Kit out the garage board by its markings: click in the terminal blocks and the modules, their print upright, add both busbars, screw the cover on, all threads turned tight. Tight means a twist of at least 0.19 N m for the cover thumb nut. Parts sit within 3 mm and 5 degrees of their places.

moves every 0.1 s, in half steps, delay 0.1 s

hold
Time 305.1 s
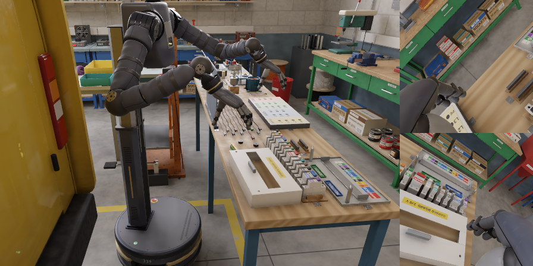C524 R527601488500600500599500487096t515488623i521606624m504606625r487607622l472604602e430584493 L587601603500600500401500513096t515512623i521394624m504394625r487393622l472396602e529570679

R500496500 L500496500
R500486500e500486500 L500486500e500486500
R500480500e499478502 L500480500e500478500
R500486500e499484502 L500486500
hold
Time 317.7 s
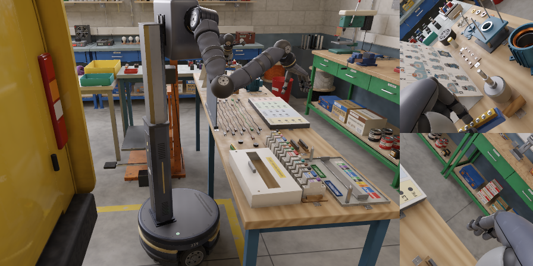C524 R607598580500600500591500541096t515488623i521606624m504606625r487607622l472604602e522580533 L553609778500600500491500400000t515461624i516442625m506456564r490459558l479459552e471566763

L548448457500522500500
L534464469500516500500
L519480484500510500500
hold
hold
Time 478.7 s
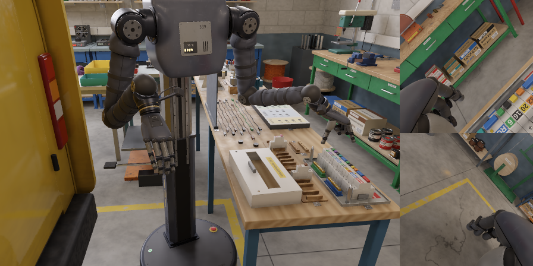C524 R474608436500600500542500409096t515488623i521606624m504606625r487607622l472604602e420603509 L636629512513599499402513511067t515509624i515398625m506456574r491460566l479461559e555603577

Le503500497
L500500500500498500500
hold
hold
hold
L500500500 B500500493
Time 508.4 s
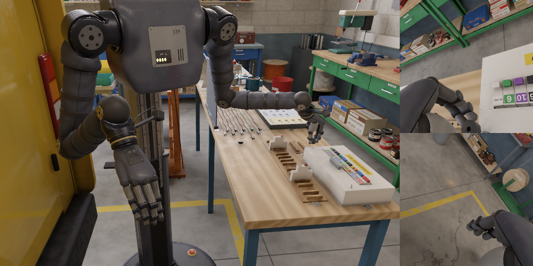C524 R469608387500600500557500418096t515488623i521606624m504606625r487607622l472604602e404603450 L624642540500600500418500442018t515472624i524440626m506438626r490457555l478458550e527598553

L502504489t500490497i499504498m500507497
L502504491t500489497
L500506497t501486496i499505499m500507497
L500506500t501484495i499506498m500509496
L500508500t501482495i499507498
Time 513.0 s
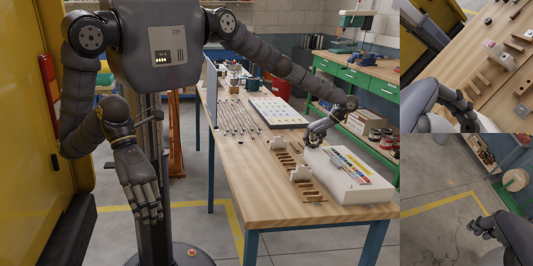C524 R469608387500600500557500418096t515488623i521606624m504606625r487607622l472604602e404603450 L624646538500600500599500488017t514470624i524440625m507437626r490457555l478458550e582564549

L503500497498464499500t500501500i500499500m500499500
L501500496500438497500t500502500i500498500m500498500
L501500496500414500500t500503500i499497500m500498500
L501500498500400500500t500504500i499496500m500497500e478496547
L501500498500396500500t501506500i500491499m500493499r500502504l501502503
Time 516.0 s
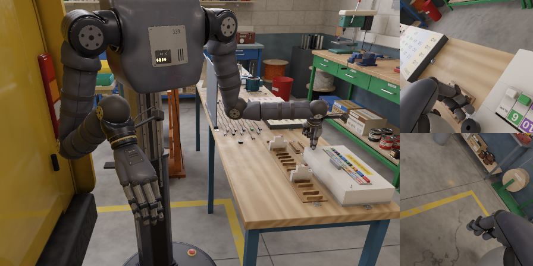C524 R469608387500600500557500418096t515488623i521606624m504606625r487607622l472604602e404603450 L624646538501600499478499402035t515478624i524428625m506428625r490460566l479461560e538602528

L503500500500394503500
L502500501500394503500
L502498501502394501500
L502498501502396501500
L500498500500406500500e577436487
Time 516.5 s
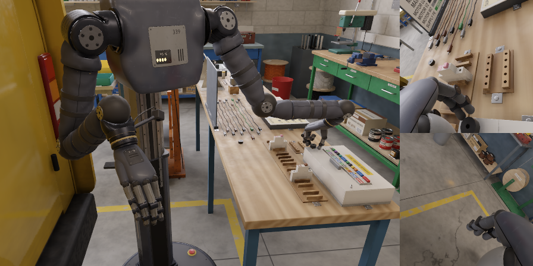C524 R469608387500600500557500418096t515488623i521606624m504606625r487607622l472604602e404603450 L624646537501600500571499430035t515478624i524428625m506428625r490460566l479461560e562591512

L498498499500444500500
L498500499500482500500
hold
L500498500
L502498501500502500500t500496500i500504500m500505500
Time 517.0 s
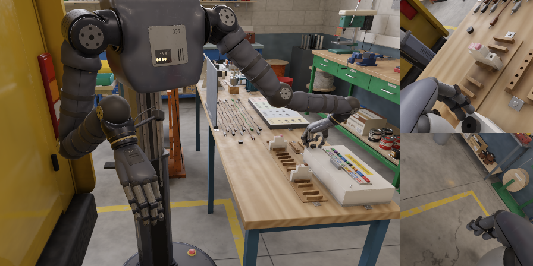C524 R469608387500600500557500418096t515488623i521606624m504606625r487607622l472604602e404602450 L624646537500600500595500468035t515478624i524428625m506428625r490460566l479461560e573582510

L502500501500506500500t500489500i500511500m500512500e501500493
L500500500500514500500t500489500i500511500m500512500e496504483
L498500499500538500500t500491500m500502500
L501500498500564500500t501498499i499500499m500502498l500500499
L502502501500586500500t501489496i498504498m499506496r500500497l500500498
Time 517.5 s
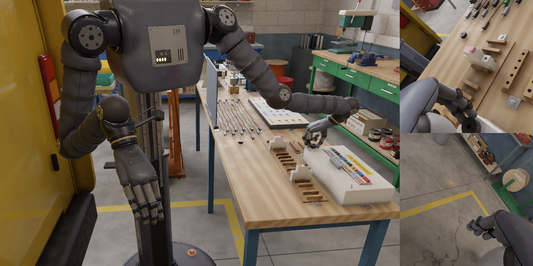C524 R469608387500600500557500418096t515488623i521606624m504606625r487607622l472604602e404603450 L624646537500600500589500455019t515470625i525436626m506436626r490460566l479461560e570584508

L502502501500600500500t502483493i498507497m499510495l501500497e413558497
L500500500501604498500t501487495i499506498m500508497r500500497
L502498501501604498500t501485495i499509498m500511497r500500497l501499497e404554544
L502500501500604500500t500486496i499508498m500510497
L502500501498602499500t500484495r500500497l500500498
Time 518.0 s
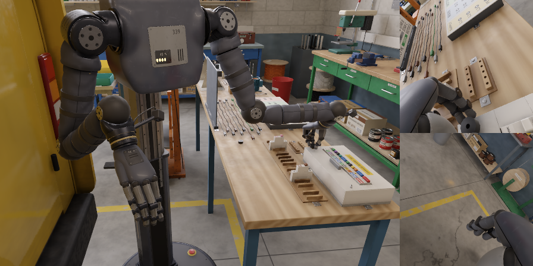C524 R469608387500600500557500418096t515488623i521606624m504606625r487607622l472604602e404603450 L624646537500600500519500402017t516469623i524437625m506436625r491460562l479461556e547599511

L502500501498602499500t501481494i499508498m500510496r499500497l500500498e421522596
L503500503500604500500t501483495i499506498m500509497l500500498e434502641
L503500503500604500500t501480493i499507497m500510496r500499497l500499498e448484650
L502500501497602500500t501478492i499508497m500511496r500499498l500499498
L503500503497602500500t501476491m500511495e475456631
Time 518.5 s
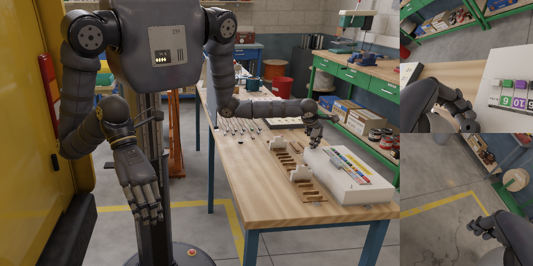C524 R469608387500600500557500418096t515488623i521606624m504606625r487607622l472604602e404603450 L624646537500600501428500430017t515470624i524438625m505437625r490460558l479460553e528602541

L503500503498604499500i498509497r500499499l500499499e491442627
L503500503498604499500
L503500503497600500500
L503500503497586500500r499498499l500499499
L504500501499574502500e568404571
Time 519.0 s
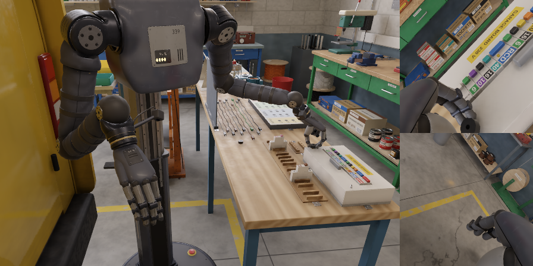C524 R469608387500600500557500418096t515488623i521606624m504606625r487607622l472604602e404603450 L623646537500600501402500521016t515469624i523438624m505437625r490459557l478459551e528584575

L504500501499568502500
L504500501500566500500e563438522
L504500501500566500500
L504498501500572500500
L504498501497578500500
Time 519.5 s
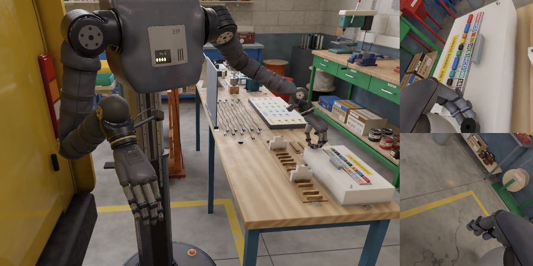C524 R469608387500600500557500418096t515488623i521606624m504606625r487607622l472604602e404603450 L623647537500600501436499577016t515469624i523438624m505437625r490457556l478458551e544565586

L504500501497588500500
L504500498499598502500
L504498498500602500500t500477492
L503498497500604500500e591486433
L503498497499604502500
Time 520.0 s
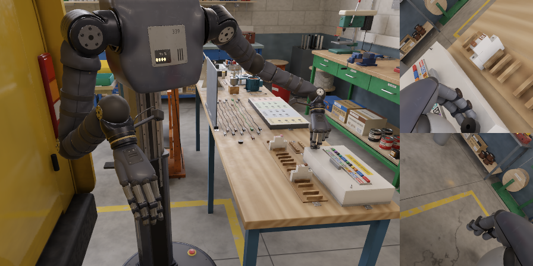C524 R469608387500600500557500418096t515488623i521606624m504606625r487607622l472604602e404603450 L623647538501600500515500599016t515469624i524438625m505437625r490457556l478458551e561567574

L504498498500604503500
L503498497502604501500
L501496498502604501500
L501496498502604501500
L501498498502604501500
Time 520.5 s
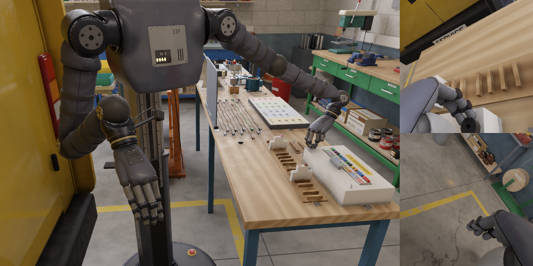C524 R469608387500600500557500418096t515488623i521606624m504606625r487607622l472604602e404603450 L624647538501600500591499542016t515469624i524438625m505437625r490457556l478458551e579565554

L501496498502578501500t499478491
L501496498502536501500
hold
Lt499486495i499506498m501509497
hold
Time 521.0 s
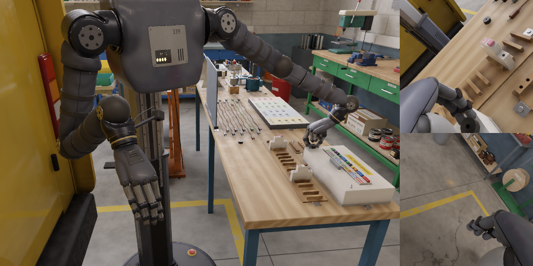C524 R469608387500600500557500418096t515488623i521606624m504606625r487607622l472604602e404603450 L624647538500600500599500488016t513468623i524438625m505436625r490457556l478458551e582564549

hold
L498498499500496500500t500490497i499504499m500507498
L500498500500488500500t500497499i500501499m499502499
L500498500500464500500t500501500i500499500m499499500
L500500497500436500500t500502500i500498500m500498500
